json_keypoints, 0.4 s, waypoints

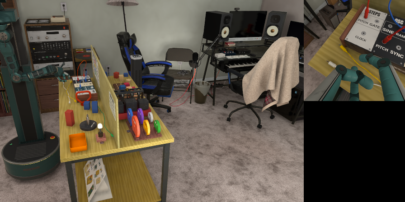R -52 410 895, -33 57 -75, 94 8 -34, 32, tips 0 29 107, 19 11 153, -19 11 152. Base. Camera 2300 407 1792, -84 31 -45, 33 94 3
{"arm": {"points": [-13.0, 341.6, 985.4, -76.4, 408.3, 904.1, -27.7, 412.4, 886.1], "thumb": [0.0, 29.3, 106.5], "index": [19.1, 11.0, 152.6], "middle": [-18.7, 10.8, 152.4]}, "base": [0.0, 0.0, 0.000]}

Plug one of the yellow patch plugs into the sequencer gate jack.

{"arm": {"points": [-21.3, 344.9, 979.5, -87.0, 414.2, 902.3, -43.6, 406.3, 875.5], "thumb": [0.0, 29.8, 106.2], "index": [18.7, 11.4, 152.6], "middle": [-18.3, 11.2, 152.4]}}
